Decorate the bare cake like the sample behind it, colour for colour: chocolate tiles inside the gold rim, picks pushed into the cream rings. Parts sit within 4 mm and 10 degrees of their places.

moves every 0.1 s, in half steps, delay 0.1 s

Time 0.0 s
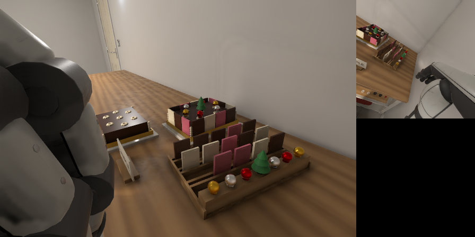C524 R469519264500600500594500533136t521485675i530648677m506649678r482650673l460647646e372449325

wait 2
Ri501500500m501500500r500485502l500497502
Ri503500500m502500500r501441491l502469509
Rm503500500r502416458l509424494
Ri503501500r503428424l511413455
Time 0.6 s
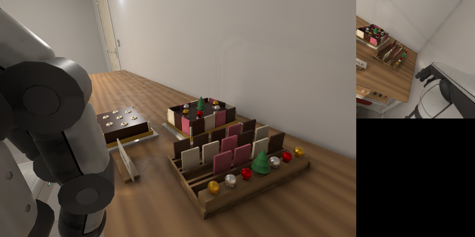C524 R469519264500600500594500533136t521485675i532648677m507649678r483609671l461628653e372449325

Rr501466433l506444432
Rr501493464l502483451
Rr501500491l501501480
Ri500499500r501501497l501501493
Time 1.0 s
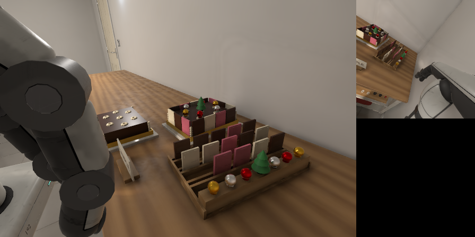C524 R469519264500600500594500533136t521484675i534648677m509649678r485556596l469554590e372449325

R507504511500506500500t500506502i500494501m500494500l501501495
R518508524500514500500t500511502i500489501m500488500l500501496
R525512534500520500500t500511501i500493499m500488500
R529514538500522500500t500511500i500496498m500488500
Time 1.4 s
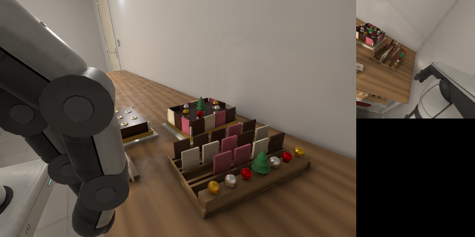C524 R471520267500600500597500526125t522492677i534637680m509641678r486557594l470555585e371449326

R529514540498522498500t500509499i500494498m500488500
R529514542498524498500t500511500i500489500m500488500
R529516542500524498500t500512500i500488500m500488500
R531516541500524498500t500512500i500487500m500488500
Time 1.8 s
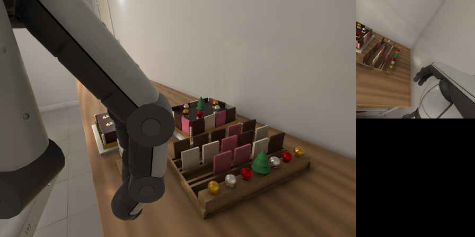C524 R478524276499600500600501508100t522505677i533627678m509626678r486557594l469555585e365450329

R531516541500524498500t500511500i500488500m500488500
R531514543498524498500t500510500i500488500m500488500
R531514541498524498500t500510500i500488500m500488500
R531516543500524498500t500510500i500488500m500488500
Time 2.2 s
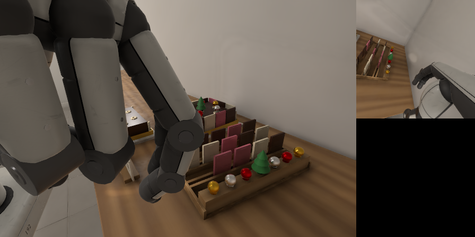C524 R485527284499600500599501490071t522519677i533612678m509611678r486557594l469555585e360451327

R531516543500524498500t500509500i500488500m500488500
R531516543500524500500t500510500i500488500m500488500
R531516541500524500500t500510500i500489500m500495500
R531516541500524498500t500510500i500495500m500495500
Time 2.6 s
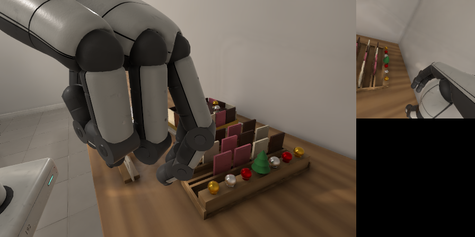C524 R492532294499600500595501469041t522532677i533595678m509595678r486557594l469555585e361450320

R531516541500524498500t500501500i500499500m500499500
R531516541500524498500t500508498i500495499m500492498r500500498l501500498
R531516541500524498500t500502500i500498500m500498500r500499500l501500500
R531516541500524498500t500504500r500500501
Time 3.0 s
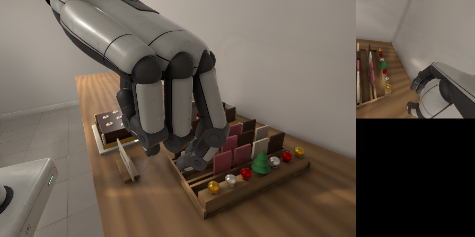C524 R498535302500600500589500454031t522539676i534591678m509590677r486557593l470555584e366449317

R531516541500524500500t500502501l500500501
R531514541500524500500t501510498i499495499m500495499r500501499l500500499
R531516541500522500500t501520494i499490497m500490496r500500496l501500496
R529518540500522500500t499499500i500501500m500501500r500499500l501500500
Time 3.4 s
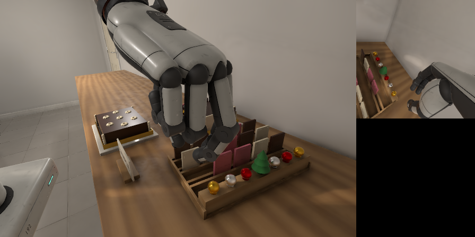C524 R505538311500600499579500438022t522545676i533588678m509588677r486557593l470555584e376448316

R529516538500524500500r500500502
R531516541502524500500i501507502l500500502
R531516541502524500500l500500501
R529516538500522500500
